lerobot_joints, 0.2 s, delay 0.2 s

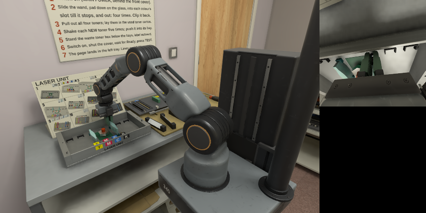R joints 76 49 75 0 56 12, 197 -543 46, 0 -1 -100, -100 -4 0, 7. Torso joints 496. Base. Camera 428 312 495, -50 -77 -40, -83 55 -4
{"j1.pos": 75.7, "j2.pos": 48.7, "j3.pos": 74.8, "j4.pos": -0.4, "j5.pos": 56.3, "j6.pos": 12.3, "grip.pos": 8, "t1.pos": 495.8, "forward.pos": 0.0, "left.pos": 0.0, "turn_left.pos": 0.0}

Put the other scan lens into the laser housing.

{"j1.pos": 75.7, "j2.pos": 49.9, "j3.pos": 74.8, "j4.pos": -0.4, "j5.pos": 55.1, "j6.pos": 12.3, "grip.pos": 5, "t1.pos": 495.9, "forward.pos": 0.0, "left.pos": 0.0, "turn_left.pos": 0.0}
